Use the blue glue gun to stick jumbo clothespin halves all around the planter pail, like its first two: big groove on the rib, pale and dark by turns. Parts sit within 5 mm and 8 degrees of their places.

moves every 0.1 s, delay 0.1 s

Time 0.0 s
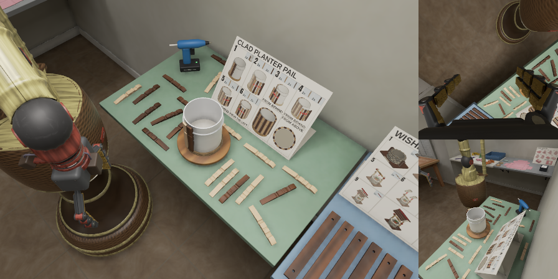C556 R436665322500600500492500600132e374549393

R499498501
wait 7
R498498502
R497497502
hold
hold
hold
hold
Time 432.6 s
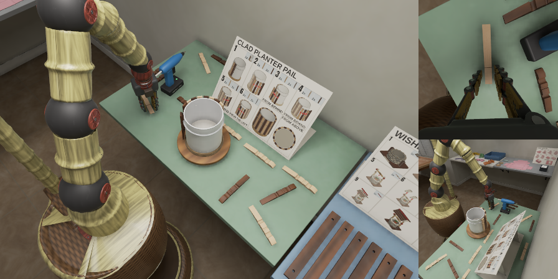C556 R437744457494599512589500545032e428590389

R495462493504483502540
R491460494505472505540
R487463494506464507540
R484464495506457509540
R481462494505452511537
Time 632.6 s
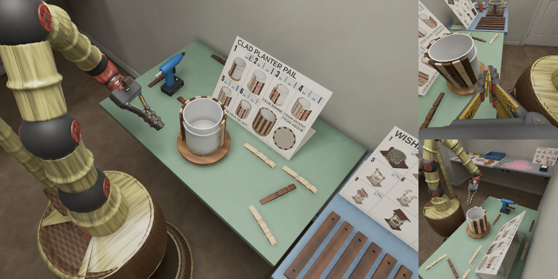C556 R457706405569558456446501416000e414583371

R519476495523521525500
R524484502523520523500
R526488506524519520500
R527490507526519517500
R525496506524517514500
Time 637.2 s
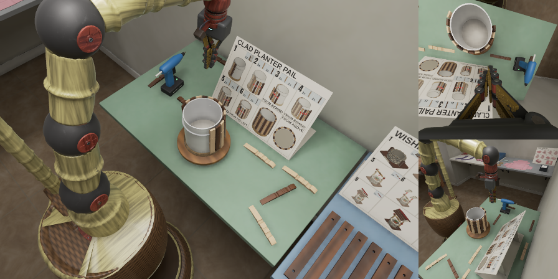C556 R502674448491599506418489556000e442583366

R504508560513543508500
R504513557514542506500
R504523551514538504500
R504534546513534502500
R504542542512531500500
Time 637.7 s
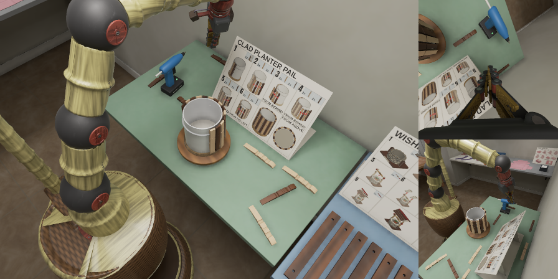C556 R504679477490595531473468591000e448588376

R504546539512529499500
R504547538511528498500
R504546536511528497500
R503537530509523496500
R502527523507518496500
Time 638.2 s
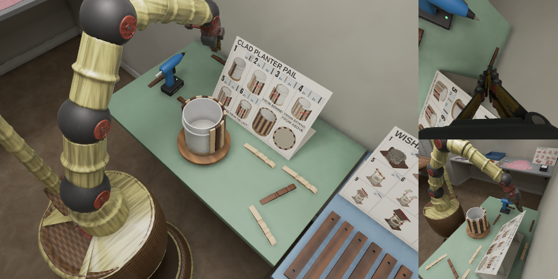C556 R507706501515586548526450582000e448595388

R502521518506515497500
R502521518505514497500
R502523518505513497500
R503523519505513497500
R503523519504512497500
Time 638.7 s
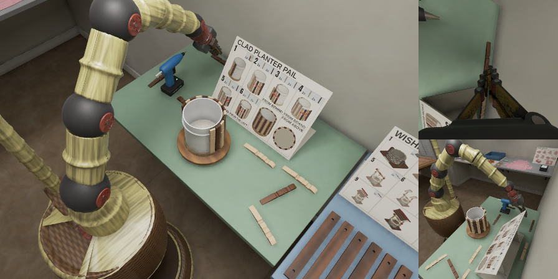C556 R508718511531581549544442569000e448603400

R506522519504511496500
R509525518503508497500
R511523515502505498500
R509515510
R505506504
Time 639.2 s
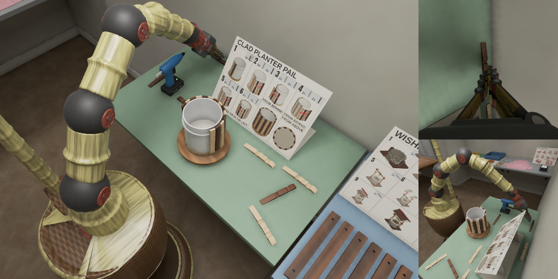C556 R512734523544577546553437556000e448618412

R502500500
hold
hold
hold
R501500500
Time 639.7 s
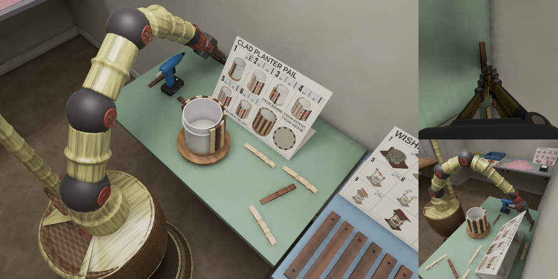C556 R513736524544577546553436556000e449620413

R503501501
R504501501
R504501501
R503500502
R503501502
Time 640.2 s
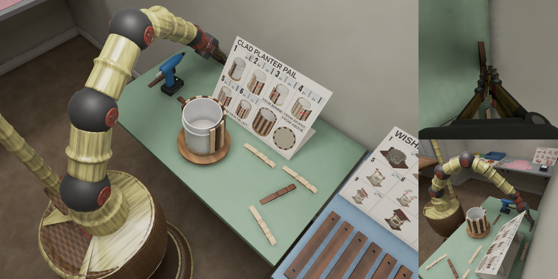C556 R515737525544577546553436556000e450621414

R503502501
R504503500
R504502501
R503501502
R503501502
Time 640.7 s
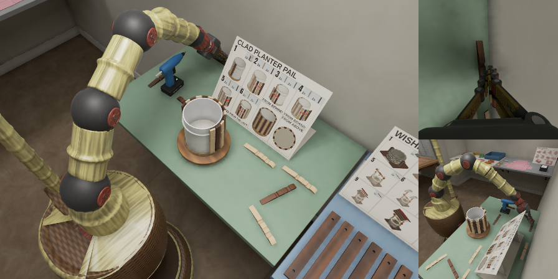C556 R517739527544577546553436556000e452624416

R503501501
R504501501
R503501501
R502501501
R501501500
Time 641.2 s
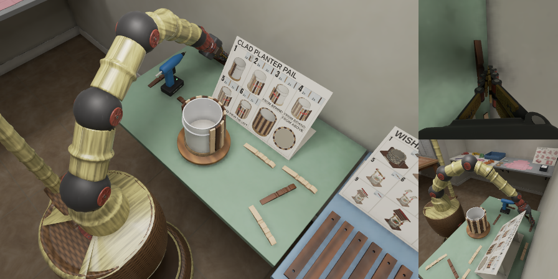C556 R518741528544577546553436556000e453626417

R501500499
R500500499
R500500499
hold
R500500498
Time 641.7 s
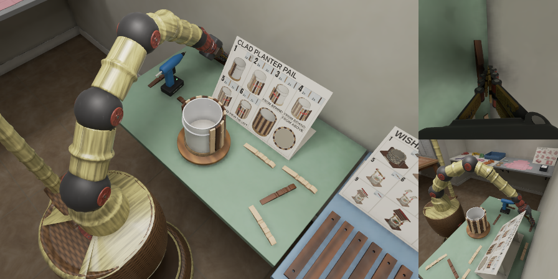C556 R519742529544577546553436556000e453627418

hold
R500500498
R500500499
R499501498
R499500498
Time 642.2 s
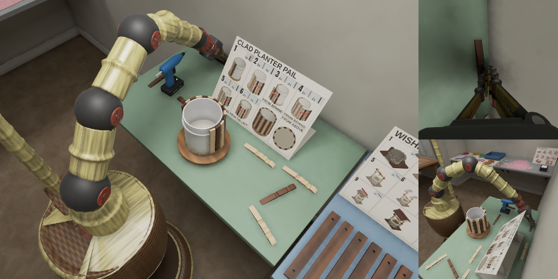C556 R519743529544577546553436556000e453628418

R499499498
R500500498
R500501498
hold
R499500499
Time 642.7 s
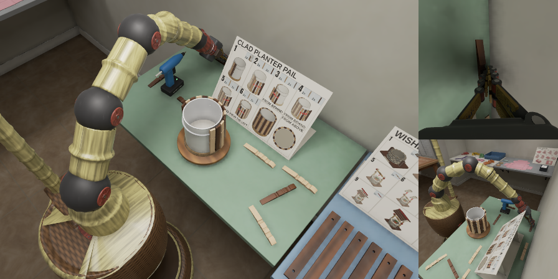C556 R519744529544577546553436556000e453628418

R499500498
R500498498
R500498498
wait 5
R499500498
R499502498
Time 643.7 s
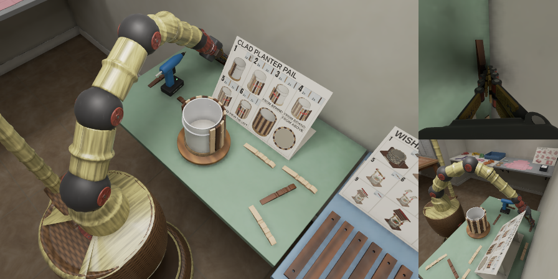C556 R519744529544577546553436556000e453628418

R499504498
R500505498
hold
hold
R499505498
R498505497
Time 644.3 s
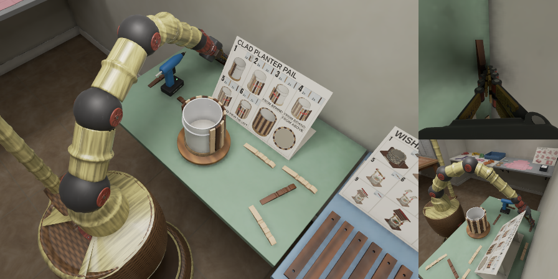C556 R519744529545576547552435555000e453629419

R497505496
R496505494
R494504493
R494504492
R495504492
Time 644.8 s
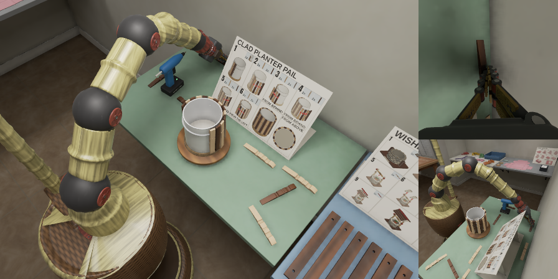C556 R518744528545576547552435555000e453628418

R495505492
R495505492
R495505492
R496505493
R497504494
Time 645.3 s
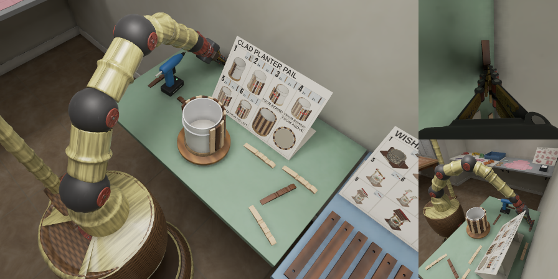C556 R516744526545576547552435555000e451627416

R497503494
R497499495
R496499495
R497500496
R498501497
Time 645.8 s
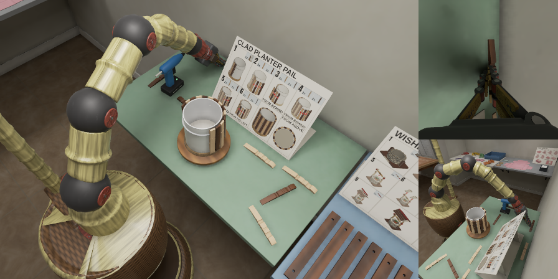C556 R514746524544577546553436556000e451627415

hold
R500499498
hold
hold
R499495498
R499491497
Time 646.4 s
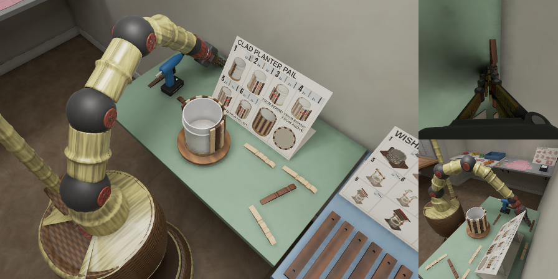C556 R514747523544577546553436556000e451627415

R496484495
R493478491
R492477491
R493483491
R496492494
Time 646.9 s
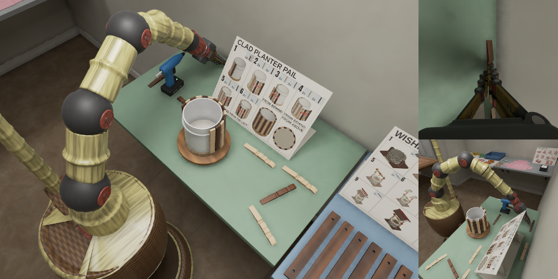C556 R511739521544577547553436556000e448621411

Re501504499
hold
hold
hold
R499497498
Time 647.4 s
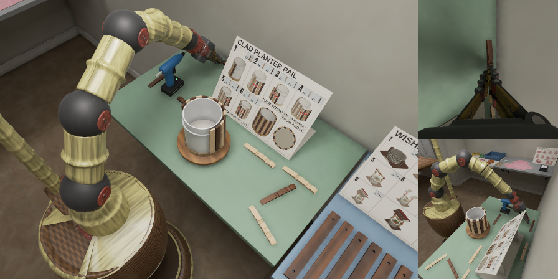C556 R510737520544577546553436556000e448620410

R499497498
R499497498
R499497498
hold
hold
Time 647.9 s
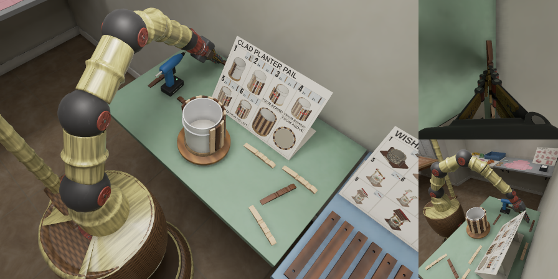C556 R510737520544577546553436556000e447619410

hold
R504498501496500504540
R507498503492500507500
R511499507489500511500
R511500508486500513500
R511497510485500515500
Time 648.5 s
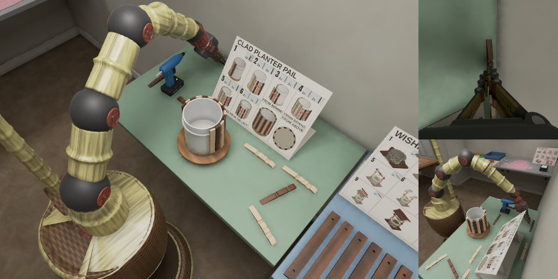C556 R513737521537585538558447561000e451619415

R509496509485500515500
R509496508487500514500
R508497505490500511500
hold
hold
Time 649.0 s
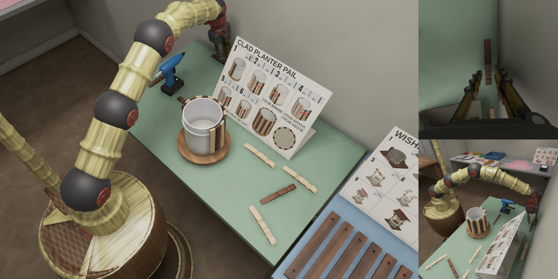C556 R517736526516597517567477570032e462638425

R500496498500500500500
hold
hold
R500500498500500500487
R500498498
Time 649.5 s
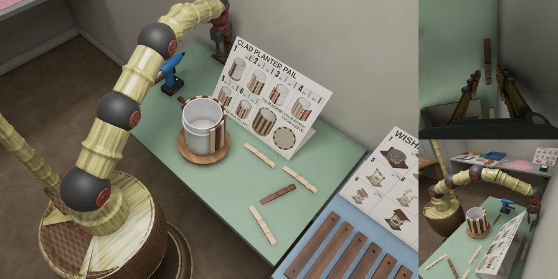C556 R518736527513598514568481571040e463640426

hold
hold
hold
hold
hold
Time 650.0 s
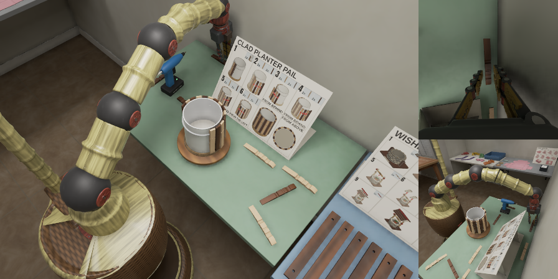C556 R518736527513598514568481571027e463640426

R500501498
R500504499
R501510500500501500500
R502513500
R502514500
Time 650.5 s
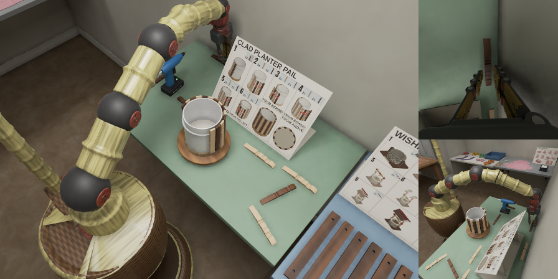C556 R518739527513598514568481571027e463642427

R502511500
R501508500
R500505499
hold
R500498498500500499487
